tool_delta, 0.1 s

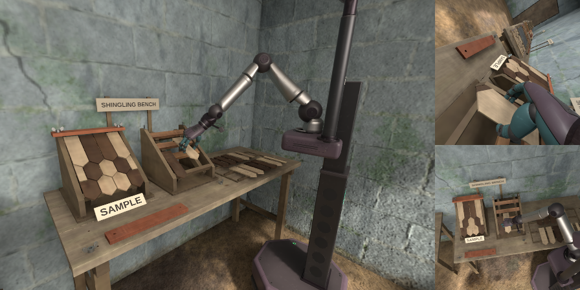R -138 295 1057, -30 91 30, -71 0 -70, 53, tips 15 12 124, 24 80 125, 6 80 125, -10 42 56, -22 42 51. Base. Camera 1264, 1 25 97, 100 -4 0

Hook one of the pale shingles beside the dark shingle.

R510502543501499500485t501519497i499491499m500491498r500499500l501499500
